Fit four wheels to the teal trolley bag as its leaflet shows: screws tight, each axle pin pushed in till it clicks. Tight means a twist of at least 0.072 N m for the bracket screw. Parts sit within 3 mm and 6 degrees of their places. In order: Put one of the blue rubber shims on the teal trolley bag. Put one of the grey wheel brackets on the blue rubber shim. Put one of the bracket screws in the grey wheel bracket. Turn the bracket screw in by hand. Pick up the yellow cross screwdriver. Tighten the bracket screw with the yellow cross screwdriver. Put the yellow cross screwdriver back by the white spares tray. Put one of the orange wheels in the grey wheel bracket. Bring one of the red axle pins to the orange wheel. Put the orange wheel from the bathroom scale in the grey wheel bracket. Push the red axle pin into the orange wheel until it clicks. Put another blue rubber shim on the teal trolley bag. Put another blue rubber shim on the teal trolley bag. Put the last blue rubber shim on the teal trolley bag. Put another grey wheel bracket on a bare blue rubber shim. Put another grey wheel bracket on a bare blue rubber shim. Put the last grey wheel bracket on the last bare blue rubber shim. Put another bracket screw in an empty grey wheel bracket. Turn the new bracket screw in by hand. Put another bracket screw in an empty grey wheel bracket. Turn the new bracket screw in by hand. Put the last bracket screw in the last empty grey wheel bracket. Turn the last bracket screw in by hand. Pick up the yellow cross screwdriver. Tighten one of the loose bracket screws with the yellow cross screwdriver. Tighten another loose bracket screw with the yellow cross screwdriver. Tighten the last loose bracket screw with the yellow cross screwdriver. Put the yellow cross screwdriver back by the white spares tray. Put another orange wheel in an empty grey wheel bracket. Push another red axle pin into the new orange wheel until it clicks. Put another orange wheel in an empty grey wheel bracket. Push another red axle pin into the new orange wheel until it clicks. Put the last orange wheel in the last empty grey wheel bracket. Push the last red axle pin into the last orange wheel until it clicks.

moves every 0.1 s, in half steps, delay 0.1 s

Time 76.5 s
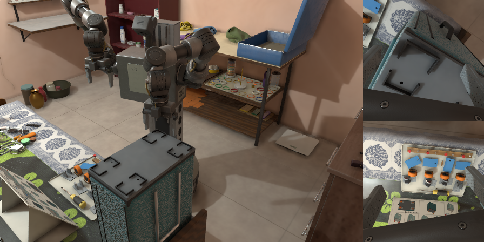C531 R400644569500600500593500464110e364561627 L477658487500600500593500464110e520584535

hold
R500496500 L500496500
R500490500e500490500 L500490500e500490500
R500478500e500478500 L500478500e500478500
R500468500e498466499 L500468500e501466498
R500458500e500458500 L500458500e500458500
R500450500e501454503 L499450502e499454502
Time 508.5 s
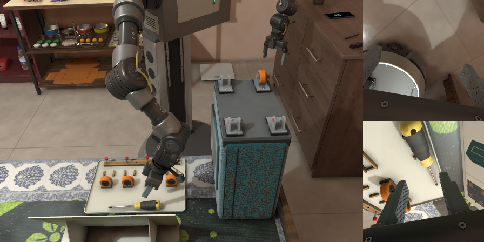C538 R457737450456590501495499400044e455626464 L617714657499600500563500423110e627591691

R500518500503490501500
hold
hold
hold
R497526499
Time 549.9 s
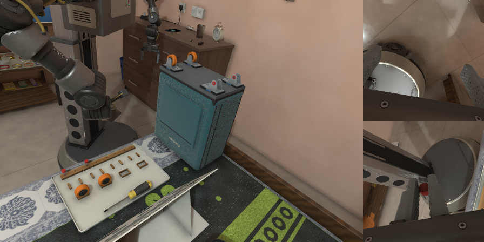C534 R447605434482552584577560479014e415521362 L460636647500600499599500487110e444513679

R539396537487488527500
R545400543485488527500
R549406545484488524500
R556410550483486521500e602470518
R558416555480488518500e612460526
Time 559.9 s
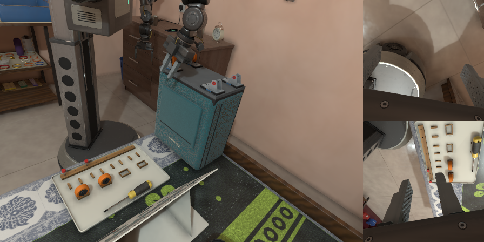C534 R494578437468595501569524431034e482481395 L447636652500600499600500497110e429513682

R454574431507502483500e427574405
R451576432506502485500e423580417
R450580436503502486500e421580427
R450580440503502486500e419576438
R451582444503502486500e412578444
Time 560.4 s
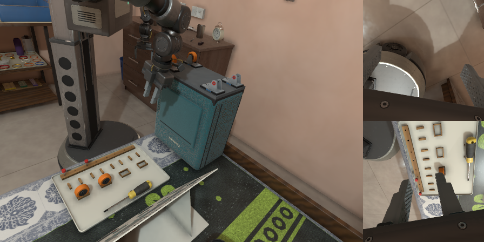C534 R482598421481598506570518431034e463500374 L447636652500600499600500497110e429513682

R448584446503504486500e406580450 Le500502500
R447586447501504487500e408572460 Le501500498
R447586447500502489500e412562472
R448588452498502489500
R449588454497502490500
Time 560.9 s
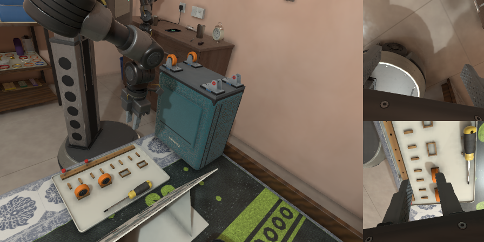C534 R469620408491599508570512430034e441517365 L447636652500600499600500497110e429513682

R448592456497502490500
R450592457497502492500
R451594460497504492500
R454596465496502494500e482540502
R456598470494502493500e492548505
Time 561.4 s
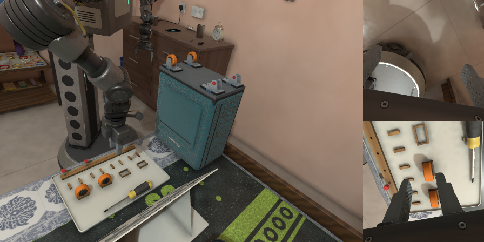C534 R456644397497600504569505428034e433526364 L447636652500600499600500497110e429513682

R461594474494502493500
R473578481495502496500
R483564489495500496500
R494536498
R496514499498500499500
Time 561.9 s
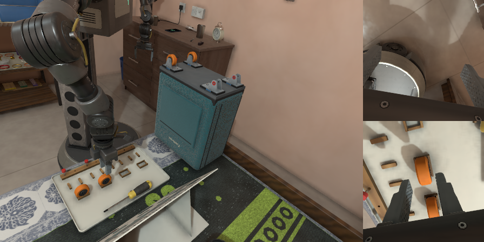C534 R450662393500600500569500428034e435536367 L447636652500600499600500497110e429513682

hold
L500500500
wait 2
R496520499
R493540495
R495546496
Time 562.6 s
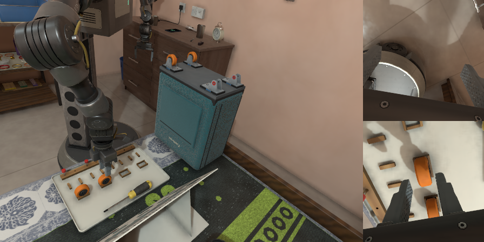C534 R449666392500600500569500427034e437539368 L447636652500600499600500497110e429513682

R499532497
R500516500
hold
hold
hold
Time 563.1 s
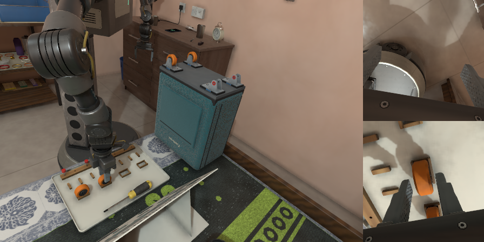C534 R449671392500600500569500427034e438542370 L447636652500600499600500497110e429513682

hold
R502500501
hold
hold
R501500498
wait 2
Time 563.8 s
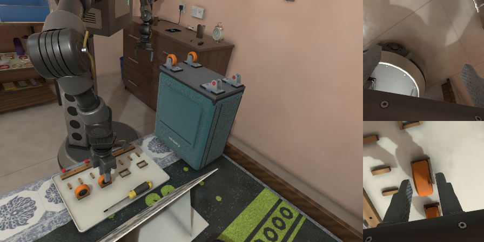C534 R449671392500600500569500427034e439542370 L447636652500600499600500497110e429513682

R500500500500500500466
hold
hold
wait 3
R500496500
R500478500
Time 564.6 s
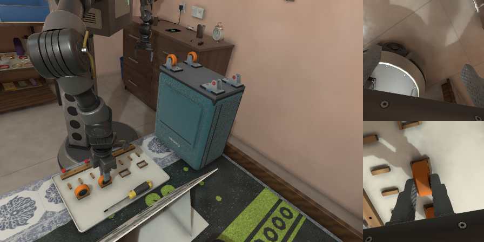C534 R449670392500600500569500427021e438542370 L447636652500600499600500497110e429513682

R501454503500502500500
R504430517507510503500
R509416531517518507500
R518406543522522511500
R522400547522526511500
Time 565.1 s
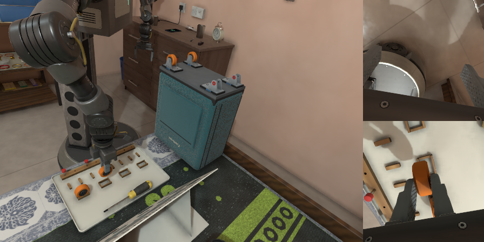C534 R451653397497600508561508421021e432531365 L447636652500600499600500497110e429513682

R528396549521528512500
R530396550520528514500
R535398552518526515500
R540400552516526515500
R544400552514528514500
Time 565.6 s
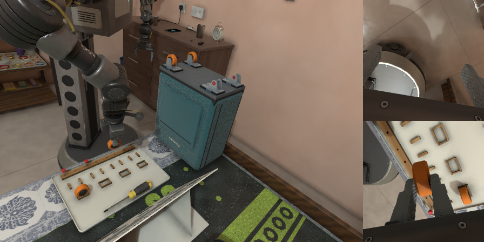C534 R459628410491596525539527412021e428522363 L447636652500600499600500497110e429513682

R547402550512528513500
R550406549509526514500
R556406550508526514500
R560408549505526515500e553478508
R565410549503526514500e560474512
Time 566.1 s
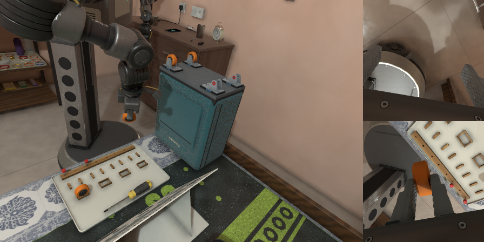C534 R471606420488593534517536408021e435517364 L447636652500600499600500497110e429513682

R567412549501526513500
R569416548500526511500
R574418546498526510500
R577422545498524510500e577460528
R580426544496524511500e582440536
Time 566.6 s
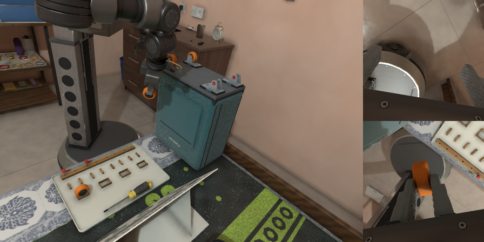C534 R488584432487592537492536407021e452510369 L447636652500600499600500497110e429513682

R583430541492524510500e582432543
R585434540491526507500e576426549
R590436539490526505500e573424556
R593440536488526504500e572426564
R597444538486526503500e574428576
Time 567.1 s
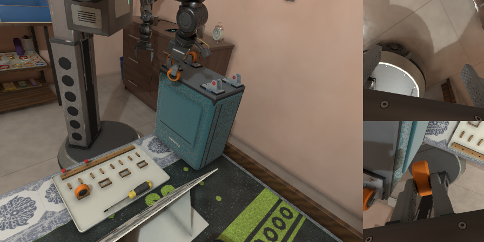C534 R512566443489594532467527410021e472492382 L447636652500600499600500497110e429513682

R600452535486526503500e572430586
R605456534484526502500e569438593
R606462530481526499500e565442603
R607468529479528498500e564452611
R610476526478528496500e564468617
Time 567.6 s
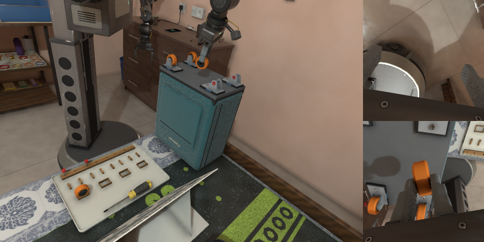C534 R538555451493598520446513417021e489476406 L447636652500600499600500497110e429513682

R613486524478528496500e565486626
R612498522477526493500
R609510519477524493500
R586524512479520492500
R557532507486514492500
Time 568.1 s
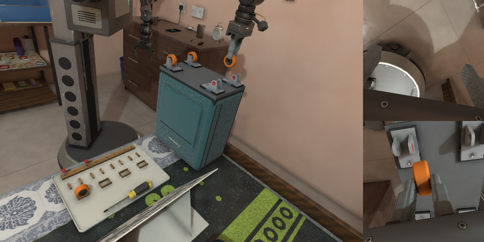C534 R563554456499600505431502428021e504477439 L447636652500600499600500497110e429513682

R526526499491506495500
R508514497496502499500
hold
hold
hold
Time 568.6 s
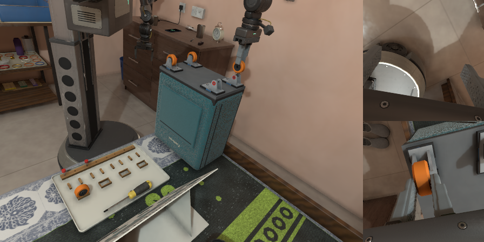C534 R568558457502600499427501431021e506481443 L447636652500600499600500497110e429513682

hold
R499500497
R497502497
hold
hold
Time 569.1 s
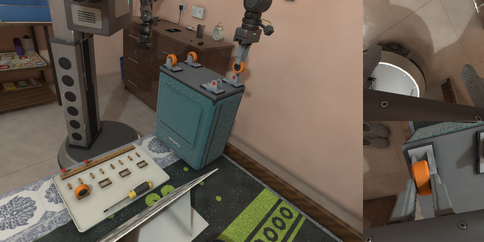C534 R568559456501600499427500431021e506481443 L447636652500600499600500497110e429513682

hold
R503506497499500504500
R508516497496498505500
R507532498
R503544499
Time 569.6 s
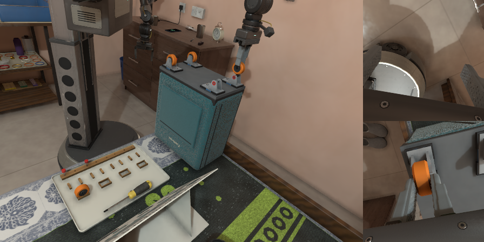C534 R569561456499600498428498431021e508484447 L447636652500600499600500497110e429513682

R499542497
R499532497
R500518500
R500510500
hold
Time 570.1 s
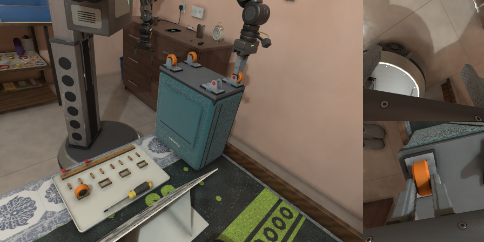C534 R569569456499600497428498431021e509488445 L447636652500600499600500497110e429513682

hold
R500500500
hold
hold
hold
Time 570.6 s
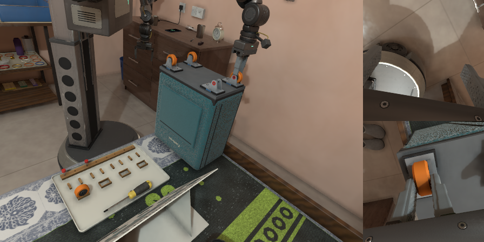C534 R569569456499600497428498431021e509488445 L447636652500600499600500497110e429513682

hold
R500500500
hold
hold
R500500500500500500512
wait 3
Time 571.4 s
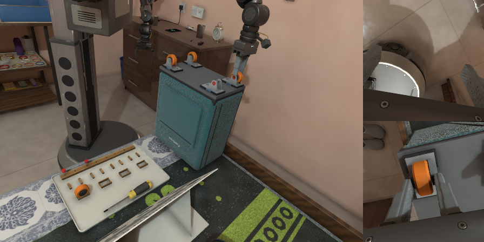C534 R569569456499600497428498431033e509488445 L447636652500600499600500497110e429513682

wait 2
R500472500500500500497
R496448500500502500500
R471446502502512505500
R442464501505522508500e478456451
R418482496506532513500e469454426
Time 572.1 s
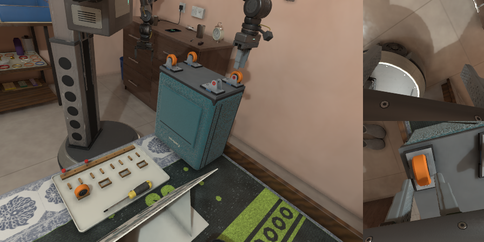C534 R564560457496600499423497436030e506481442 L447636652500600499600500497110e429513682

R404492493507536516500e462458415
R396500492506538517500e465476413
R398504493504538517500e462482416
R396510492504538519500e464492422
R395512489504538519500
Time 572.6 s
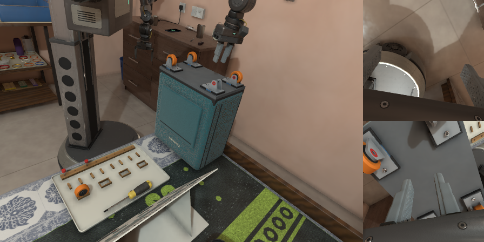C534 R539560455485599506408488463030e497474421 L447636652500600499600500497110e429513682

R396518486501536520500
R397522484501536520500e464508432
R399526484498536521500e466508439
R399526484498538521500e466518439
R402530481496536520500
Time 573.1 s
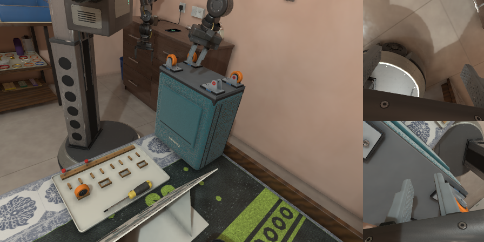C534 R514565451473595512404473493030e488477404 L447636652500600499600500497110e429513682

R404536478496536522500
R406540476494536521500
R406542476493536523500
R408542477491534522500e469538454
R411544476491532522500e468546455
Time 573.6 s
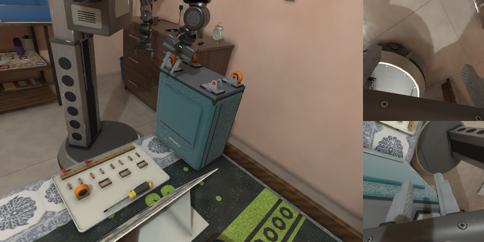C534 R490575445460590518413457524030e480488390 L447636652500600499600500497110e429513682

R414546473489532522500
R417550472489532522500
R419554471488532521500
R421556472485532522500
R424558470485530522500
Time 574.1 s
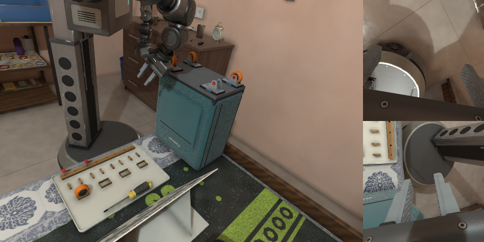C534 R471587439451584521430447549030e471500380 L447636652500600499600500497110e429513682

R426560469485530522500
R429562468483528521500
R433562468483528521500
R435566468481528522500e475556486
R439568470481528522500
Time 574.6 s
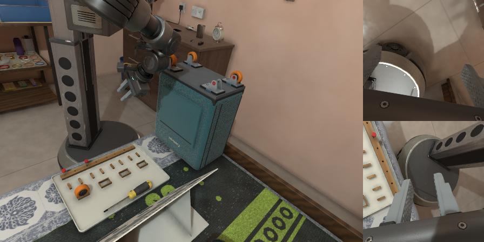C534 R453602432441577524457445571030e464514374 L447636652500600499600500497110e429513682

R439570468479526522500
R444570468479526520500e475556492
R447572466478526519500e478558496
R448576467477526521500e482564502
R452578469477524521500e490564509
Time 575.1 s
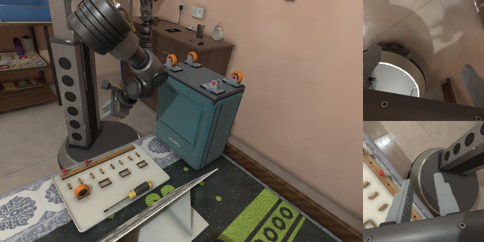C534 R437623423432568525489456589030e459528374 L447636652500600499600500497110e429513682

R456578470476524523500
R460580470475524520500
R462582470473522520500
R467582474473520520500
R471584476473520520500
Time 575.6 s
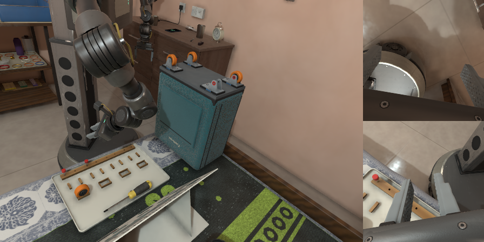C534 R427643415424560526514476596030e461545379 L447636652500600499600500497110e429513682

R478582479473520520500
R483576483476518518500
R490564492480514514500
R493550495484510509500
R496528499490506505500
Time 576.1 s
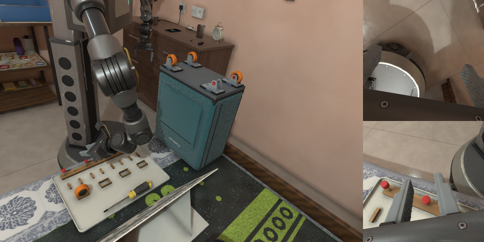C534 R423661412420553527530498595030e464562391 L447636652500600499600500497110e429513682

hold
hold
hold
hold
R501500498
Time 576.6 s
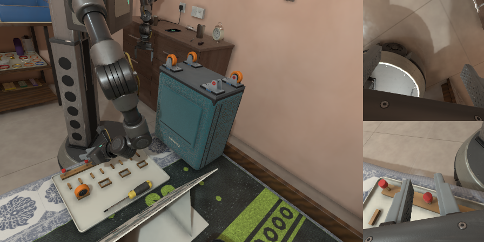C534 R423662412420553526531500595030e463564392 L447636652500600499600500497110e429513682

hold
R501500498
hold
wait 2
R500520500
R500540500e495542530
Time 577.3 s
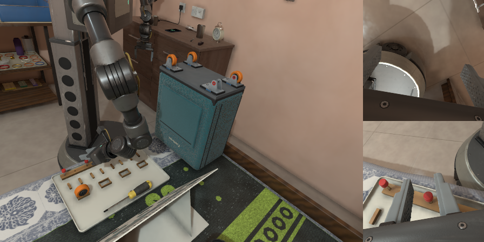C534 R423665412420553526531500595030e464565393 L447636652500600499600500497110e429513682

R497544501e493546536
R498532499
R500516500
hold
hold
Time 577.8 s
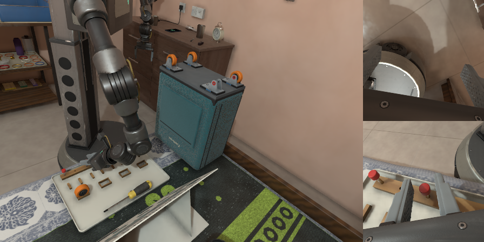C534 R423670412420553526531500595030e463572399 L447636652500600499600500497110e429513682

R501500498500500500470
hold
R500500500
hold
R500496500
R500478500
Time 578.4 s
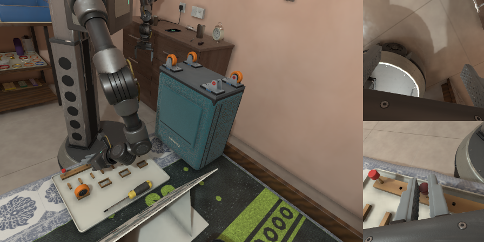C534 R423670412420553526531500595014e463572399 L447636652500600499600500497110e429513682

R504454501501500498500
R520434510506498490500
R540424518512496479500
R560414523516496470500
R567408526517494466500
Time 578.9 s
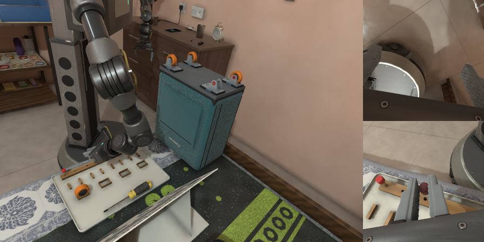C534 R430654414427562528528490595014e459554383 L447636652500600499600500497110e429513682

R570406529517492466500
R572406530516492465500e475414454
R575406529516492465500
R573408528516490465500
R575408527515488467500
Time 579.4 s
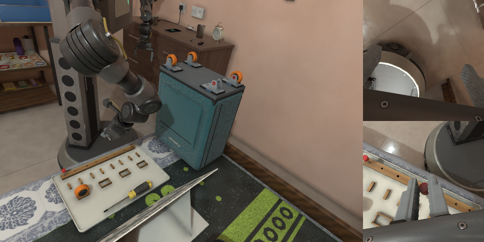C534 R448630422447578532514471595014e452533371 L447636652500600499600500497110e429513682

R577408528513488466500
R579408528511488466500
R579410528511486466500
R582410527510486468500
R584410526509486467500
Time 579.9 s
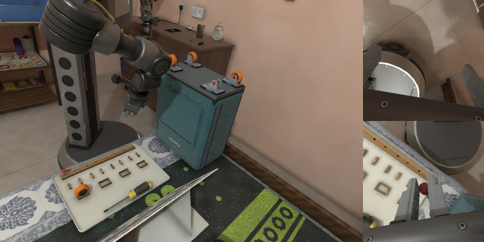C534 R468607428468588535493461592014e448521368 L447636652500600499600500497110e429513682

R586410527507484466500e510456502
R586412527507484466500
R588414528507484466500
R588416528505484465500
R591416527502484467500
